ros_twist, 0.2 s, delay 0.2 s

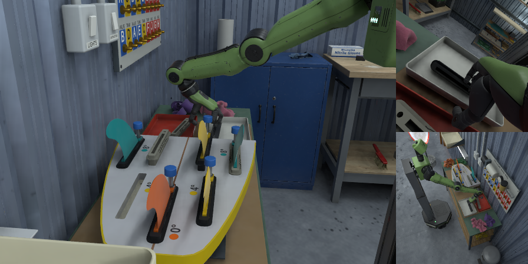R 473 -446 45, 4 -7 -100, -100 3 -5, 37, tips 15 11 113, 15 83 115, 6 43 74, -10 40 66. Base. Camera 493 750 485, 0 -93 -36, -100 -1 1

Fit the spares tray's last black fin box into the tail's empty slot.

twist: {linear: {x: -0.027, y: 0.001, z: -0.010}, angular: {x: 0.03, y: 0.06, z: 0.00}}
gripper: {position: 0.038}
thumb: {thumb_x: 0.000, thumb_y: 0.000, thumb_z: 0.000}
index: {index_x: 0.000, index_y: 0.000, index_z: 0.000}
middle: {middle_x: 0.000, middle_y: 0.000, middle_z: 0.000}
ring: {ring_x: 0.000, ring_y: 0.000, ring_z: 0.000}
cmd_vel: {linear: {x: 0.000, y: 0.000}, angular: {z: 0.00}}
